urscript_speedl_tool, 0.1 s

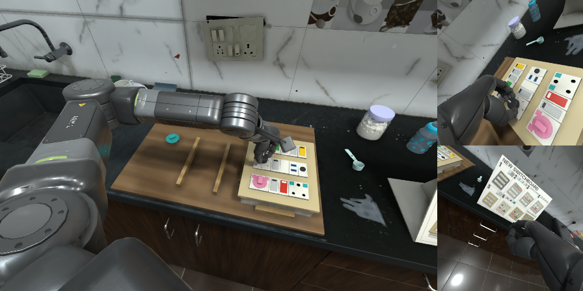R 555 320 -113, 0 100 0, 38 0 92, 0, tips 33 78 95, 28 110 121, 5 40 64, -10 38 59, -22 38 55. L 117 448 395, 1 100 0, -68 1 -74, 20, tips 15 -29 124, 24 -64 125, 5 -64 125, -10 -43 56, -22 -42 51. Base. Head 38 44. Camera 541, -1 72 70, 100 2 0

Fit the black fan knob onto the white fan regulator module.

speedl(in_tool([0.000, 0.000, 0.000, 0.00, 0.00, 0.00]), a=5) # right
rq_move(255) # right
set_thumb([0.000, 0.000, 0.000]) # right
set_index([0.000, 0.000, 0.000]) # right
set_middle([0.000, 0.000, 0.000]) # right
set_ring([0.000, 0.000, 0.000]) # right
set_little([0.000, 0.000, 0.000]) # right
speedl(in_tool([-0.003, -0.001, 0.020, 0.00, 0.00, 0.00]), a=5) # left
rq_move(242) # left
set_thumb([0.000, 0.000, 0.000]) # left
set_index([0.000, 0.000, 0.000]) # left
set_middle([0.000, 0.000, 0.000]) # left
set_ring([0.000, 0.000, 0.000]) # left
set_little([0.000, 0.000, 0.000]) # left
set_base([0.000, 0.000, 0.00])
set_head([0.00, 0.00])
